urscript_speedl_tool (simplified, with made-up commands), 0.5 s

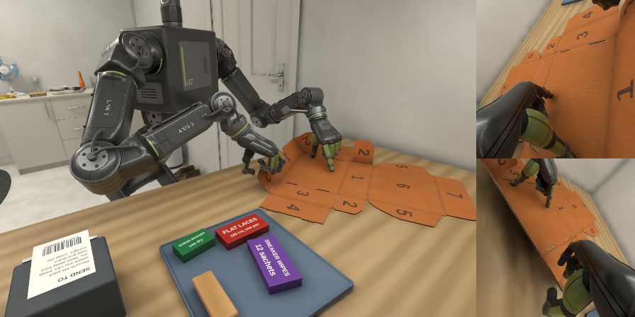R 60 312 638, 1 100 -1, 100 -1 -3, 26, tips 16 19 106, 16 75 108, 6 44 74, -10 40 66, -21 39 60. L 267 337 782, 7 100 1, -24 1 97, 73, tips 14 13 122, 15 -105 124, 6 -44 74, -10 -40 66, -22 -39 60. Base. Camera 349, -1 38 93, 100 3 0

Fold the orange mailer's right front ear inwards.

right: speedl(in_tool([-0.041, 0.098, -0.003, -0.01, 0.00, -0.16]), a=5)
right: rq_move(187)
right: set_thumb([0.000, 0.000, 0.000])
right: set_index([0.000, 0.000, 0.000])
right: set_middle([0.000, 0.000, 0.000])
right: set_ring([0.000, 0.000, 0.000])
right: set_little([0.000, 0.000, 0.000])
left: speedl(in_tool([0.003, 0.001, 0.017, 0.00, 0.00, 0.00]), a=5)
left: rq_move(68)
left: set_thumb([0.001, -0.002, 0.001])
left: set_index([0.002, 0.000, -0.002])
left: set_middle([0.000, 0.000, 0.000])
left: set_ring([0.000, 0.000, 0.000])
left: set_little([0.000, 0.000, 0.000])
set_base([0.000, 0.000, 0.000])
